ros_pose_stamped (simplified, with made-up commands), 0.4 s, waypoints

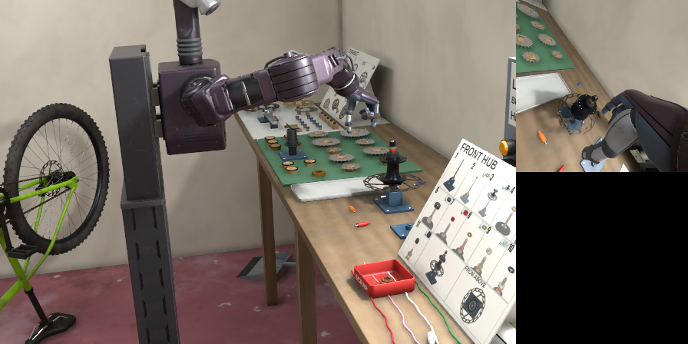R 465 -138 250, 1 0 -100, 94 34 1, 42, tips 13 2 104, 12 76 105, 6 37 62, -8 34 55, -18 33 50. Base. Camera -22 -1746 673, 12 94 -30, 99 -15 -6
pose: {position: {x: 0.4646, y: -0.1377, z: 0.2496}, orientation: {x: 0.573, y: 0.820, z: 0.004, w: 0.002}}
gripper: {position: 0.0419}
thumb: {thumb_x: 0.0127, thumb_y: 0.0021, thumb_z: 0.1045}
index: {index_x: 0.0124, index_y: 0.0763, index_z: 0.1052}
middle: {middle_x: 0.0056, middle_y: 0.0368, middle_z: 0.0617}
ring: {ring_x: -0.0081, ring_y: 0.0342, ring_z: 0.0551}
little: {little_x: -0.0180, little_y: 0.0331, little_z: 0.0497}
base: {forward: 0.0000, left: 0.0000, turn_left: 0.000}

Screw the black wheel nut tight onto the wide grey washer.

pose: {position: {x: 0.4382, y: -0.1519, z: 0.2576}, orientation: {x: 0.606, y: 0.795, z: -0.001, w: 0.003}}
gripper: {position: 0.0421}
thumb: {thumb_x: 0.0123, thumb_y: 0.0020, thumb_z: 0.1045}
index: {index_x: 0.0132, index_y: 0.0768, index_z: 0.1053}
middle: {middle_x: 0.0057, middle_y: 0.0369, middle_z: 0.0613}
ring: {ring_x: -0.0080, ring_y: 0.0343, ring_z: 0.0547}
little: {little_x: -0.0181, little_y: 0.0333, little_z: 0.0484}
base: {forward: 0.0002, left: 0.0002, turn_left: 0.001}
